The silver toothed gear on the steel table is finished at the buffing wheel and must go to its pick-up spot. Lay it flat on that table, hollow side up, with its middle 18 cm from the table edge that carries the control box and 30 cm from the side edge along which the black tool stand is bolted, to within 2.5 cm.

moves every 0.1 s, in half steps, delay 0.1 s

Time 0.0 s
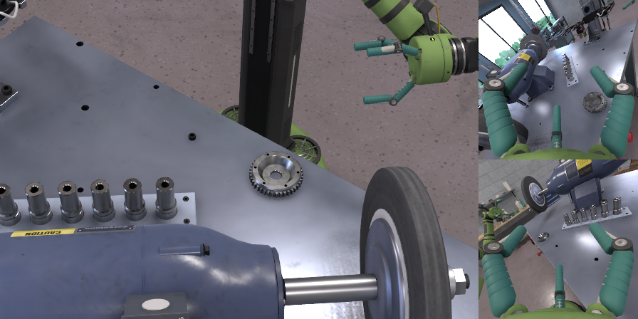C551 R433751570538507408408488462102e429803661 L558736495401507490491513599102e605777554

hold
L493508499501502498500
L481520497503504497493
L463538494505508491500
L444558491507512485488
L430578489508516478500
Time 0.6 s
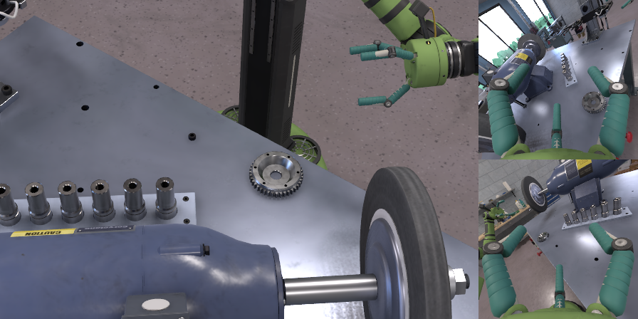C551 R433751570538507408408488462102e429803661 L554739495401510493494511599092e604777554

L421594487509518471494
L421602490507518464500
L426604491506518460495
L437600496503514457500
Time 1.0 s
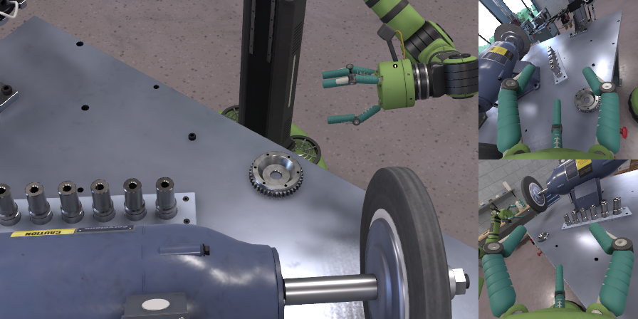C551 R433751570538507408408488462102e429803661 L543752493403523502504507600083e604775552

L449596498500512455496
L462586501495510454500
L472578502494508452496
L480570504493506454500
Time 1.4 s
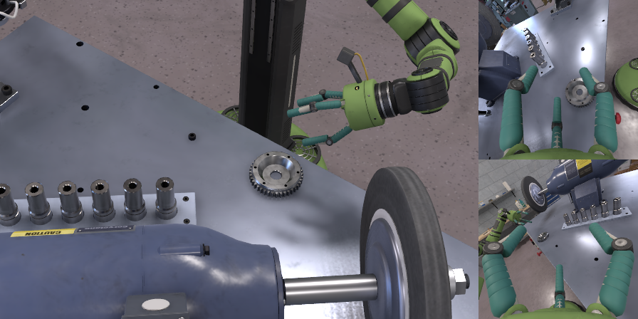C551 R433751570538507408408488462102e429803661 L533769493413549510514505599072e605768547

L488564505491506452497
L495558506490504454500
L502554507488504453497
L506550508487502454500
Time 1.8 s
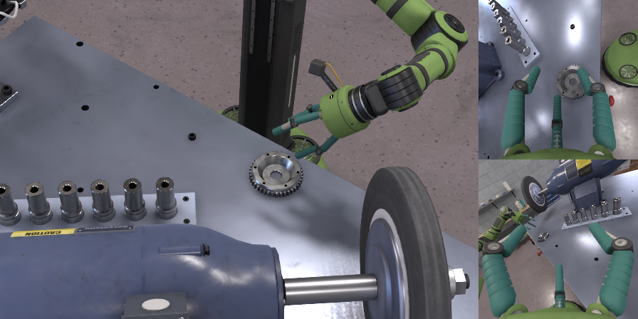C551 R433751570538507408408488462102e429803661 L531780494430570510519505598065e607761544

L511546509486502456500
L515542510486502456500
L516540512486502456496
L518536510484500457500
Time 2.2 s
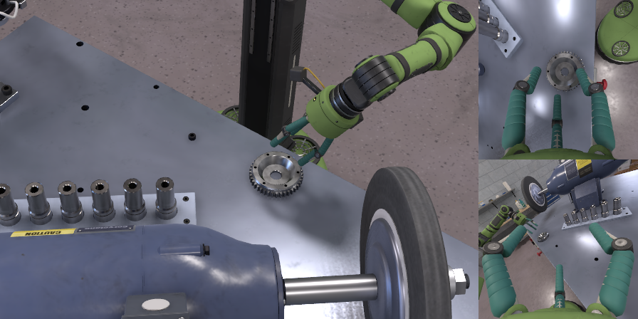C551 R433751570538507408408488462102e429803661 L533788495450586504522508597061e608753542

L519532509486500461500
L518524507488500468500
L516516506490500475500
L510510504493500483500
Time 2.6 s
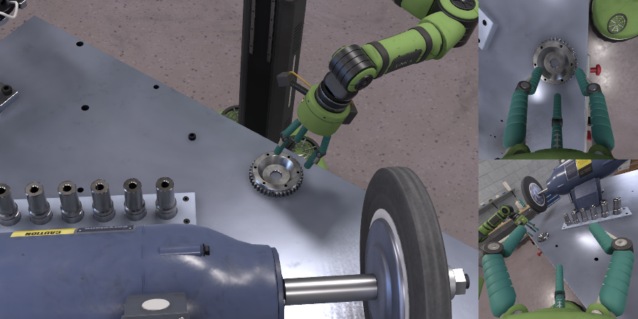C551 R433751570538507408408488462102e429803661 L535792497467595498523510597060e608747541

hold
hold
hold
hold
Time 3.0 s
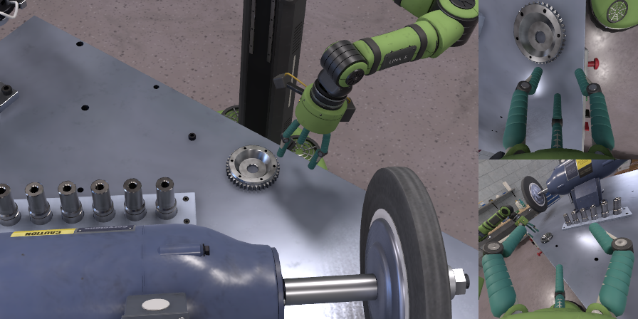C551 R433751570538507408408488462102e429803661 L536794497474597495524512596060e608746540

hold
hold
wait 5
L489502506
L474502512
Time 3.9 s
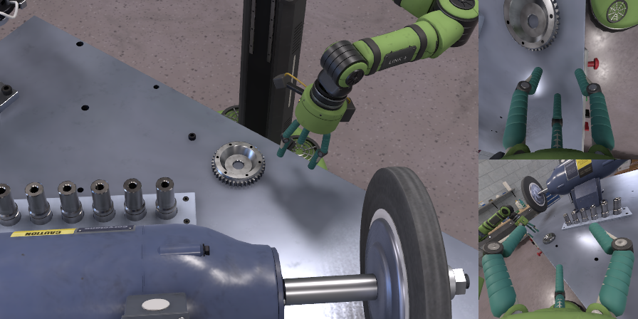C551 R433751570538507408408488462102e429803661 L536794497474597495524511596060e608746540

L452502519
L433502522501502498500
L424502524
L424502524
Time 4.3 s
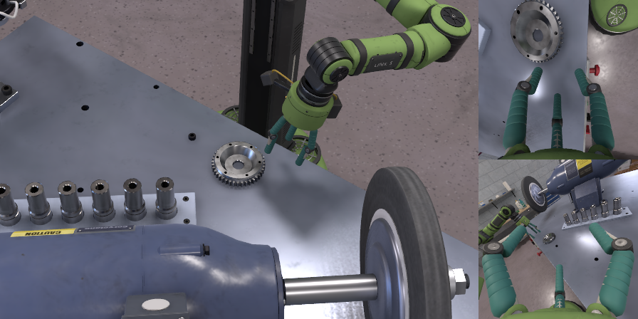C551 R433751570538507408408488462102e429803661 L527794500475597496525511596060e601757536

L436502521500500500500
L452500519
L472500510
hold
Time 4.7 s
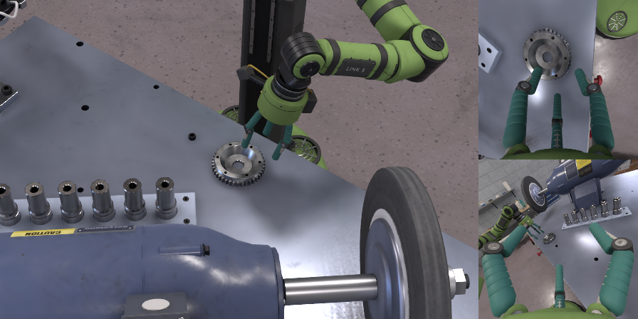C551 R433751570538507408408488462102e429803661 L518794504475597496525511596060e593763532

hold
hold
hold
L500500500
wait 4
L499506502502500494500
L497512500502500489500
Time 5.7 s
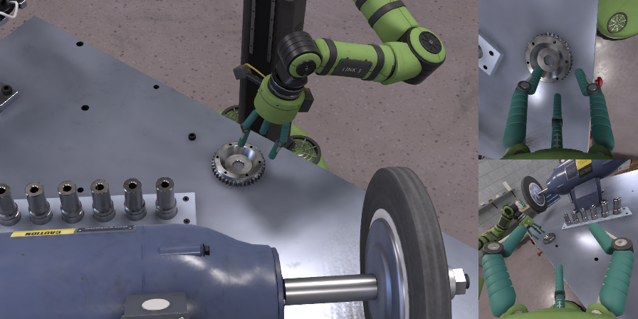C551 R433751570538507408408488462102e429803661 L518794504475597496525511596060e592763532

L496520499504500480500
L494524498505500470500e446510471
L493530499506500466500e443502469
L494532500506500466500e448490468
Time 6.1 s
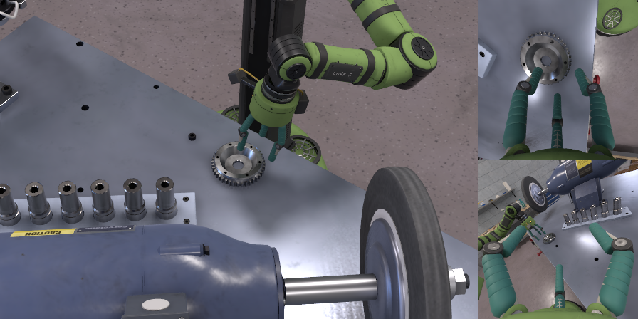C551 R433751570538507408408488462102e429803661 L517798504486599498526505596060e585765528

L497536500503500476500e467490480
L500540500502500486500e487496491
L500540500
L500536500
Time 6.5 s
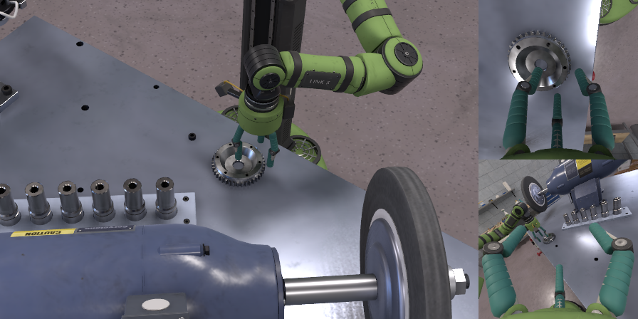C551 R433751570538507408408488462102e429803661 L517803504500600500526500597060e581764526

L500524500
hold
L500504500
hold
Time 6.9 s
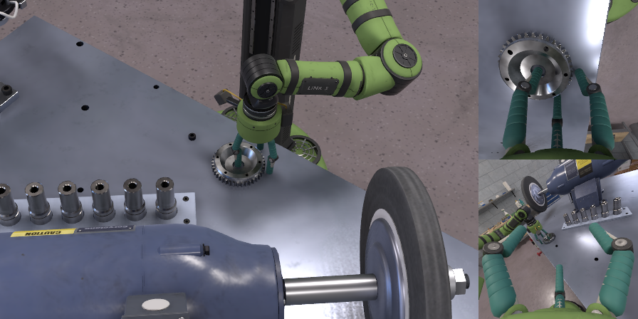C551 R433751570538507408408488462102e429803661 L517807504500600500526499596060e581765526

hold
L500500500500500500460
L500500500500500500460
L500500500500500500460
L502500501500500500460
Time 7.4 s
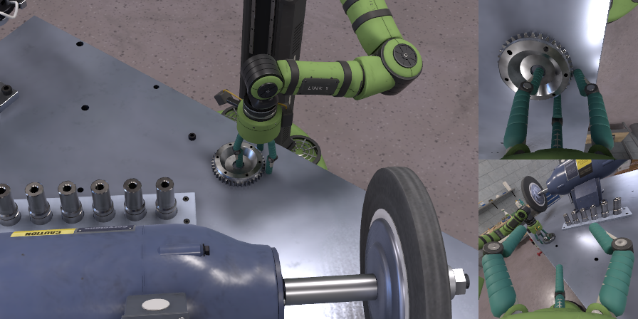C551 R433751570538507408408488462102e429803661 L517807503500600500526500597049e581765526

L502500501500500500490
L502500501500500500490
L500494500500500500490
L499482502
L496464502
L489444504e492472485
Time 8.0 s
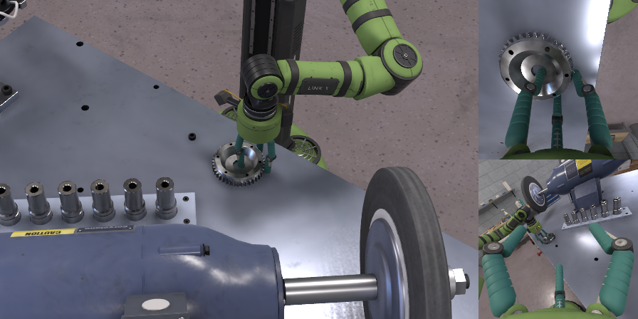C551 R433751570538507408408488462102e429803661 L517807504501600501526499597049e580765526

L485436505e489466482
L483438507e492462482
L488454505e492474488
Le495484493
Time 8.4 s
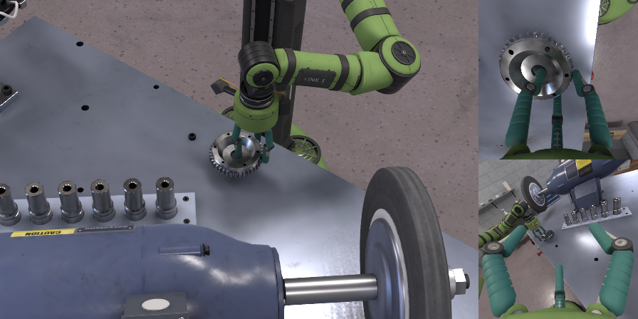C551 R433751570538507408408488462102e429803661 L515798504501600500526499596049e578760523

hold
hold
L499494502
hold
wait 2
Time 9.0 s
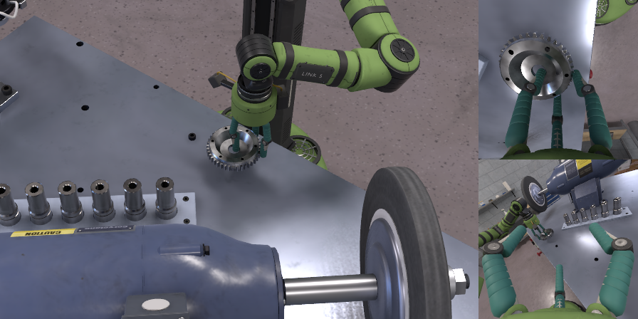C551 R433751570538507408408488462102e429803661 L514796504501600501526499597049e578759523

hold
L499494502
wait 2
L482494508499502504500e494492495
L463494515499506504500e476488487
L432492526499512504500e453480478
L406490535499516502500e424478471
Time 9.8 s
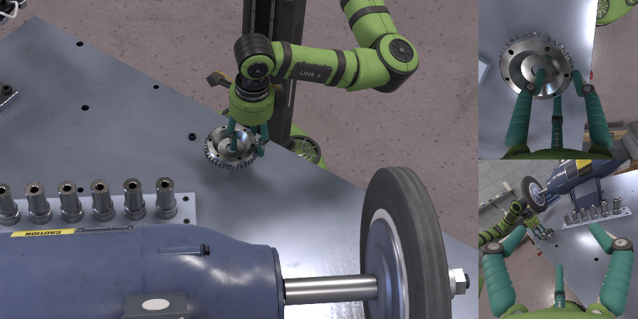C551 R433751570538507408408488462102e429803661 L511796506500600500528500596049e575758521

L384490542499518502500e402478470
L371490547499520502500e386486475
L365490549500522503500e377478480
L363490551499522504500e372478489
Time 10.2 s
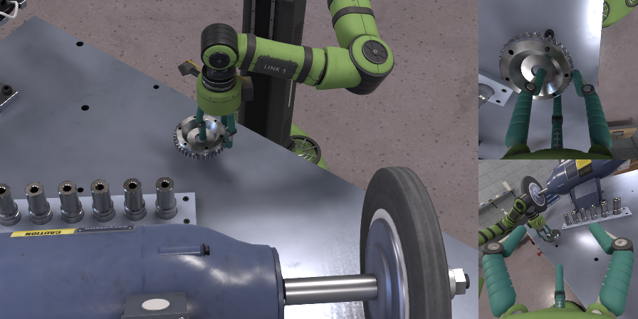C551 R433751570538507408408488462102e429803661 L492796512501600500537499593049e557755517

L362490549499522504500e371480499
L363490551499522504500
L362490549499522504500
L363490551500522503500
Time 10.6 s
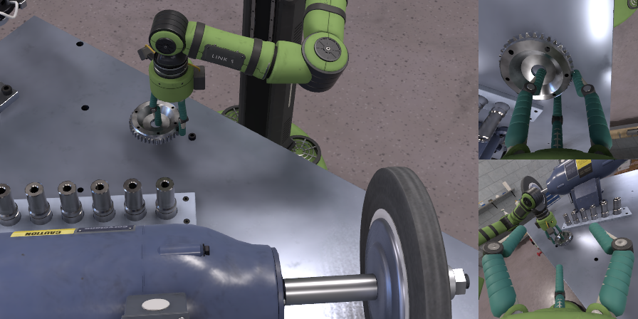C551 R433751570537507408408488462102e429803661 L470795520501600500549499587049e535753518

L363490551500522503500
L363494551499522504500
L367506549499522504500
L378522545499520504500
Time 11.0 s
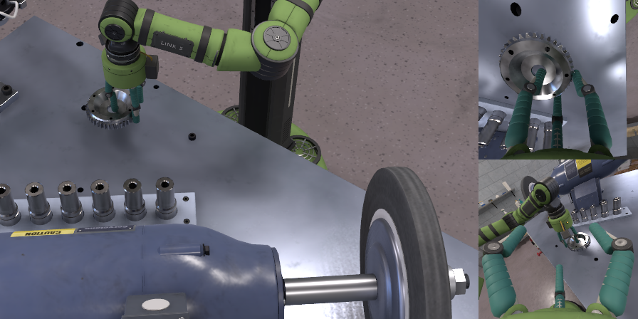C551 R433751570537507408408488462102e429803661 L448795528501600501559499581049e514751526

L410544533499516504500
L445558521e452514537
L477558509e479520519
L493546502500502503500e492520509
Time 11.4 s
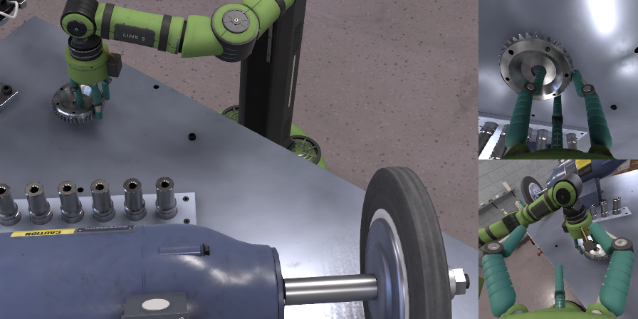C551 R432751570538507408408489462102e429803661 L433802533500600500565500576049e503752534

L500526500e497516503
Le501506498
hold
hold
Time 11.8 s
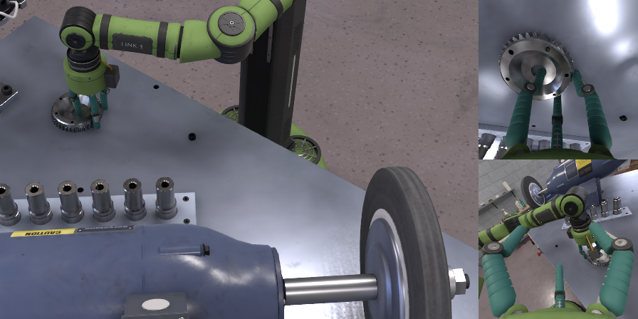C551 R433751570538507408408488462102e429803661 L433807533500600500566500575049e503754535

hold
L502502501500500500510
hold
L502502501
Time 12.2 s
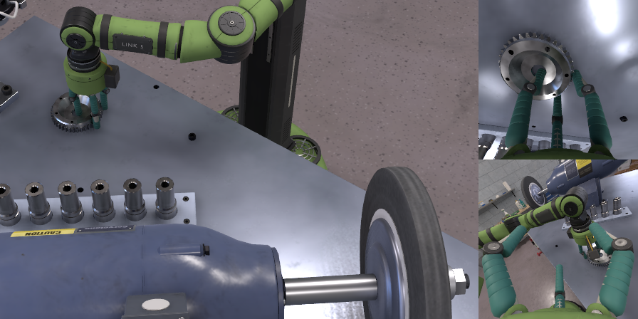C551 R433751570538507408408488462102e429803661 L433807534500600500566500575056e503754535

hold
L501500498
L501486498
L501466498500500500503
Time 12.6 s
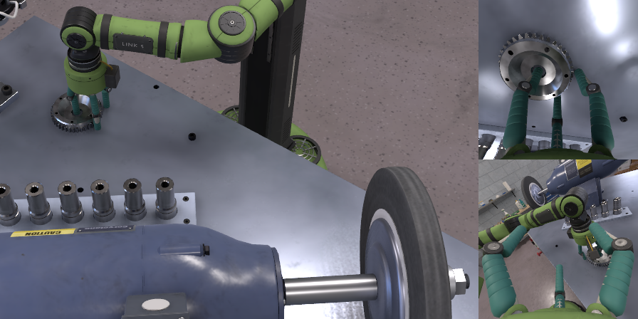C551 R433751570538507408408488462102e429803661 L433807534500600500566500575059e503754535

L501438498502500504500
L504420498501500511510
L508418497502500523500
L512426495501500533511
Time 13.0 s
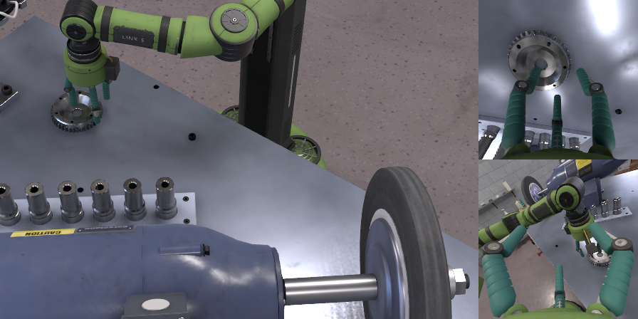C551 R433751570538507408408488462102e429803661 L433800533498600500566501575071e504751533

L517436493503500540500e583502447
L518442492503500545511
L519444493503500545500
L517444493503500545508
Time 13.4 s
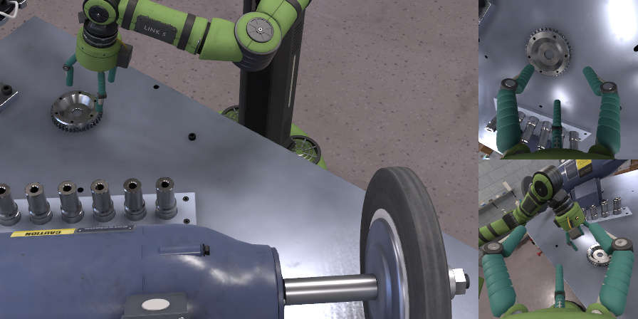C551 R433751570538507408408488462102e429803661 L436787532474597501564516575092e519751523

L515444495503500542500
L515450495504500538504
L512462495502500531500
L510472495502500523500
